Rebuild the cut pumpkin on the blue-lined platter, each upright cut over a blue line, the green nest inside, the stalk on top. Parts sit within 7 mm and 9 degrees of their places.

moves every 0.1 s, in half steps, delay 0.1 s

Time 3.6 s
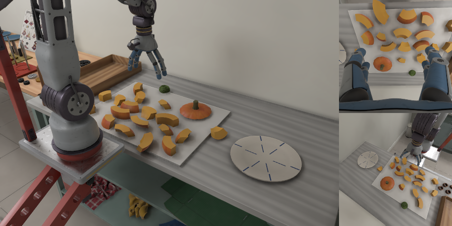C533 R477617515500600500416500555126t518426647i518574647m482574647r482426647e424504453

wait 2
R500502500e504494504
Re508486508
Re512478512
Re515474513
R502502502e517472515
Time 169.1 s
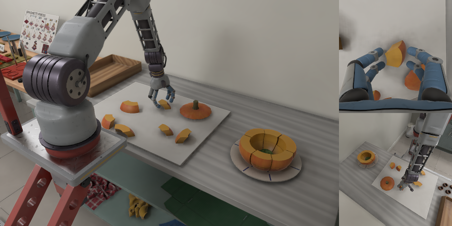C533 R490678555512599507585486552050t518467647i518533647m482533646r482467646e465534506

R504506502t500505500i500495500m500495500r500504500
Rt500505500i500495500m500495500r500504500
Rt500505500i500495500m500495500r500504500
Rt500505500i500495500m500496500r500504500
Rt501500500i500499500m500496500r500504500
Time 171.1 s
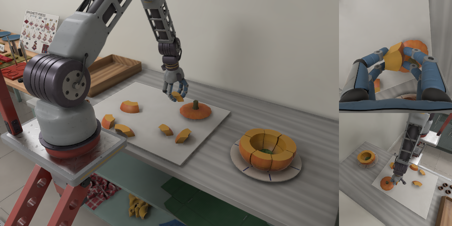C533 R509663543511599509579486559030t519478646i518524647m482524646r482477645e473522494

R593480430498486500500
R595484428498486500500
R595488428500486500500
R595490428500486500500
R593492430500486498500
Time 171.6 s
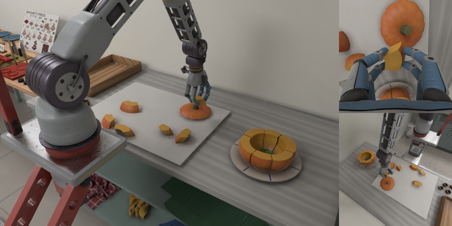C533 R534658525510599510571486569030t519478646i518524647m482524646r482477645e488518480

R593494430500486498500
R595494428500486498500
R595496428500486500500
R595498428500486500500
R595500428500486500500
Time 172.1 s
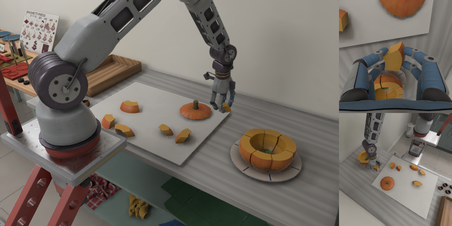C533 R558657507509599511562486577030t519478646i518524647m482524646r482477645e501521467

R595500428500486498500
R595500430500488498500
R595502430500486498500
R595506428500486500500
R591506431500486500500
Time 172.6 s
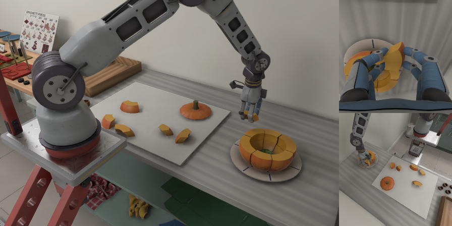C533 R583657489508599512552485584030t519478646i518524647m482524646r482477645e513528455

R586508437500488498500
R566506451500492498500
R543506466500496498500
R521502485
hold
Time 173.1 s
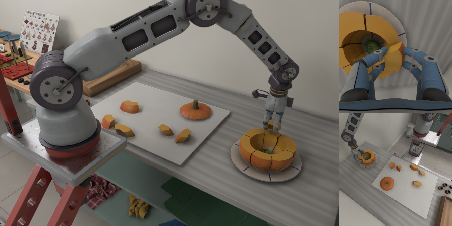C533 R600659476508599513545485588030t519478646i518524647m482524646r482477645e522539446

R500500500
hold
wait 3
R498500502
hold
hold
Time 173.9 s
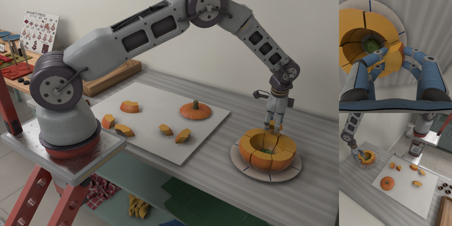C533 R600659476508599513545485588030t519478646i518524647m482524646r482477645e523540446

hold
R502504498506498498500
R502510496510498496500
R502518494
R502522498506500498500
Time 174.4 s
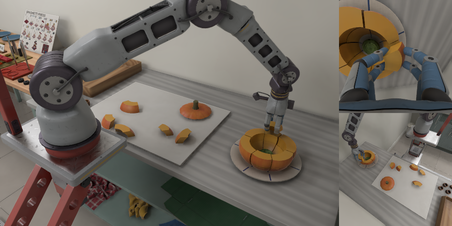C533 R600660475509598516545481588030t519478646i518524647m482524646r482477645e523539444

R502522498
R500516498
hold
R500504500t500509497i500483494m500484495r500512497
R500500500t500503499i500494498m500495498r500504499
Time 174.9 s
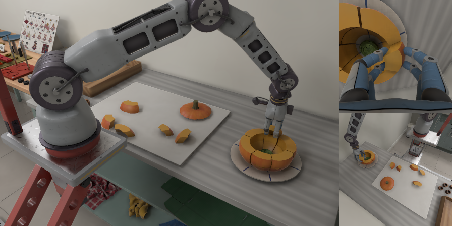C533 R600664475510598519544479587030t519478646i518524647m482524646r482477645e524542444

Rt500499500i500501500m500501500r500499500
hold
Rt500499500
Ri500501500m500501500r500499500
Rt500497500i500503500m500503500r500497500
Rt500492500i500507500m500507500r500493500
hold
Ri500503500m500504500r500496501
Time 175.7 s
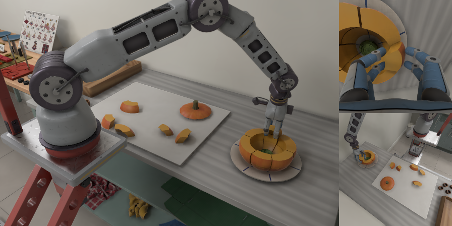C533 R600664475510598519544479587044t519471646i518531647m482530646r482471646e524542444

hold
hold
R496486494
R493472486
R489456478
R485454479500498500500
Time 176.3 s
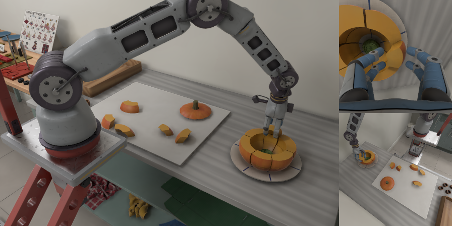C533 R600661473510598519544478587049t519468646i518532647m482532646r482468647e523539443

R474460489500494500500
R464474499500490502500t500498500i500501500m500501500r500499500
R452486510498478502500
R446490512498468502500i500502500m500502500r500498500
R442494514496462500500r500498500
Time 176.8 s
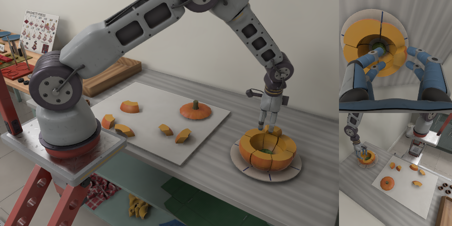C533 R592653472508598519537479590050t519467646i518533647m482533646r482467647e519529441

R444496512496460500500t500498501i500502500m500502501r500498500
R445498516496460502500i500502500r500498500
R445500516496460502500t500498500m500502500r500498500
R447500516498462500500i500502500r500498500
R446500514498462500500
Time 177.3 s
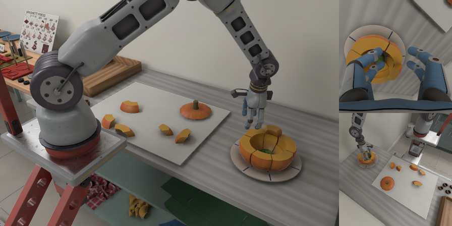C533 R576652476501598518501482598055t519464647i518535647m482535647r482465647e514522444

R446504514496460500500t500499500i500502500m500502500r500498500
R444504514496460500500
R444502514496462500500m500501500r500499500
R445502516498462500500
R447504516498460500500
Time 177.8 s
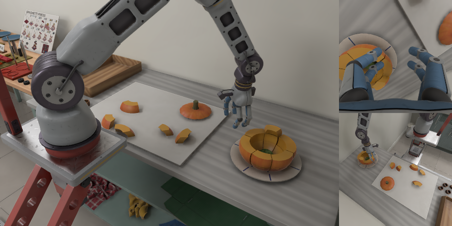C533 R562653479496599514467485593058t519463646i518537647m482537647r482463646e509518448

R447506516496460500500
R447506516496460498500
R447506516498462498500
R446504514498462498500
R445506516498460498500
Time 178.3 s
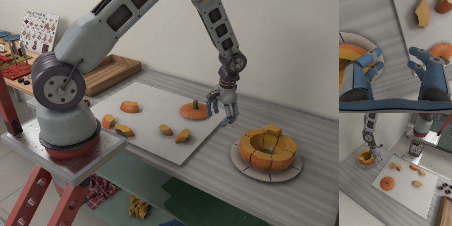C533 R548654483493599510437488577058t519463646i518537647m482537647r482463646e504514453

R445508516498460498500
R445508516498462498500
R446508514498462498500
R446508514498460498500
R447510516498460498500
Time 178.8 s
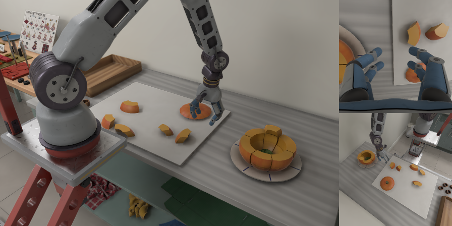C533 R534656487492600505414491550058t519463646i518537647m482537647r482463646e499512458

R445510516498462498500
R447512516500462496500
R446512514500462498500
R446512514500460498500
R447514516500460496500
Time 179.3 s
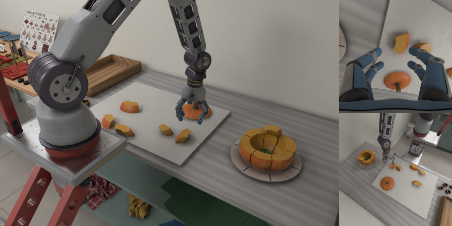C533 R520659491494600502402493518058t519463646i518537647m482537647r482463646e493510465

R446514514500460496500
R446516514500462498500
R448516514500462498500
R447518516500462496500
R446520514500460496500
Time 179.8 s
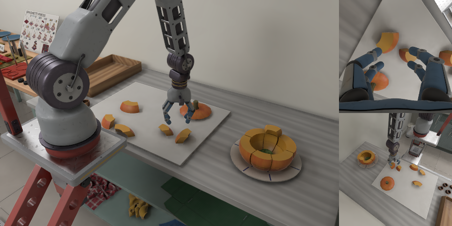C533 R507663494497600500402497483058t519463646i518537647m482537647r482463646e487510472

R448522514502460498500
R450524512502462498500
R454526514502464498500
R460524511500470498500
R470520507500478498500
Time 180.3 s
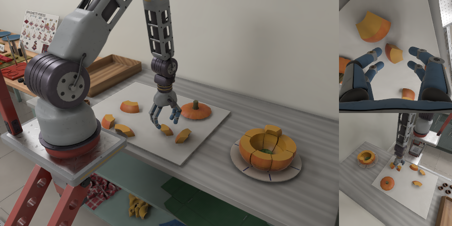C533 R494669498499600500413499451058t519463646i518537647m482537647r482463646e481513481

R482512505
R494504502502496500500
R500500500
hold
hold
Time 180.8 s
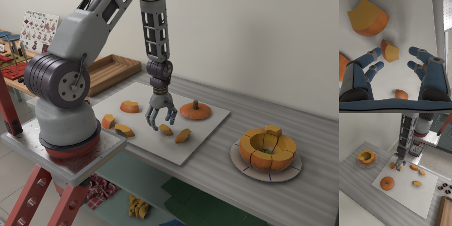C533 R491671498500600500417500444058t519463646i518537647m482537647r482463646e480515484

R502510504
R506522508500498500500
R512534512
R516536511t500502500i500498500m500498500r500502500
R516534509t500505500i500495500m500495500r500505500
